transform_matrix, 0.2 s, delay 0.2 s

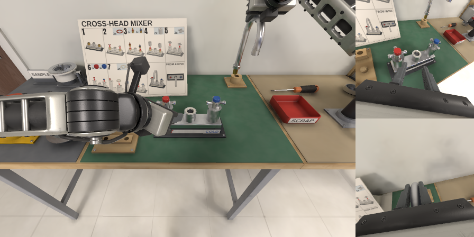R 717 -265 287, 84 -3 -55, -3 -100 0, 22. L 416 11 135, 65 -47 -60, -59 -81 0, 40. Base. Head -1 44. Camera 122 -2 399, 72 -1 -69, -2 -100 0
right matrix: 0.549 -0.031 0.835 0.717 -0.018 -1.000 -0.026 -0.265 0.836 -0.001 -0.549 0.287; gripper: 0.022
left matrix: 0.484 -0.589 0.647 0.416 -0.355 -0.808 -0.470 0.011 0.799 -0.002 -0.601 0.135; gripper: 0.040
base: 0.000 0.000 0.000
head: -0.018 0.767

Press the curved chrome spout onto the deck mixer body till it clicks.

right matrix: 0.559 -0.025 0.829 0.642 -0.014 -1.000 -0.021 -0.199 0.829 0.001 -0.560 0.299; gripper: 0.011
left matrix: 0.421 -0.700 0.577 0.411 -0.415 -0.714 -0.563 0.088 0.807 -0.003 -0.591 0.139
